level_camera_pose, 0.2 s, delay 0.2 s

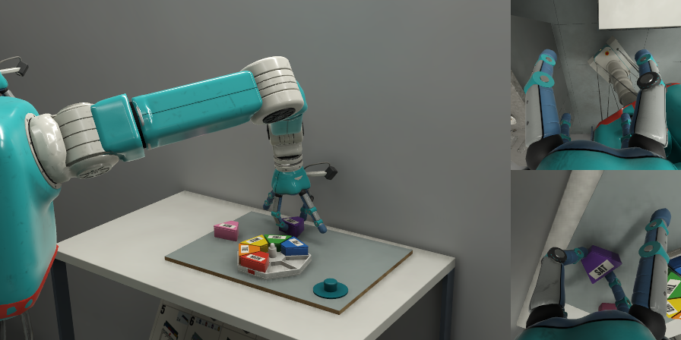R 68 586 1444, 8 99 7, -76 10 -64, 38, tips 0 -24 123, 88 0 115, 0 27 123, -91 0 112. L -530 340 1357, 0 100 0, 100 1 10, 126, tips 0 73 123, 73 0 123, 0 -73 123, -73 0 123. Base. Camera 621, -1 31 95, 100 3 0
R517647611508599507424510436038t500500500i500500500m500500500r500500500 L367585589500600500600501510126t500500500i500500500m500500500r500500500 B500500500

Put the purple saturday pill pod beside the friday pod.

R517638611508599507424510436023t500508498i500500501m500491497r509500506
